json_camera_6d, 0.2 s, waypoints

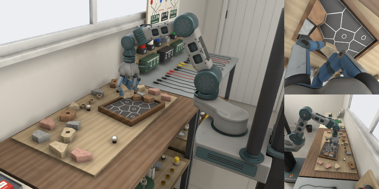R -73 -21 1481, -5 91 42, -70 26 -66, 66, tips 0 -43 157, -23 0 97, 0 42 158, 15 0 130. Base. Camera 719, 6 -90 -42
{"arm": {"position": [-0.073, -0.021, 1.481], "rotation": [0.710, 0.328, -0.623, -0.702, 0.261, -0.663], "gripper": 0.066, "thumb": [0.000, -0.043, 0.157], "index": [-0.023, 0.000, 0.097], "middle": [0.000, 0.042, 0.158], "ring": [0.015, 0.000, 0.130]}, "base": [0.000, 0.000, 0.000]}

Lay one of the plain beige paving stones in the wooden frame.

{"arm": {"position": [-0.060, -0.039, 1.532], "rotation": [0.817, 0.291, -0.498, -0.573, 0.315, -0.756], "gripper": 0.051, "thumb": [0.000, -0.033, 0.154], "index": [-0.023, 0.000, 0.099], "middle": [0.000, 0.024, 0.152], "ring": [0.017, 0.000, 0.127]}, "base": [0.000, 0.000, -0.001]}
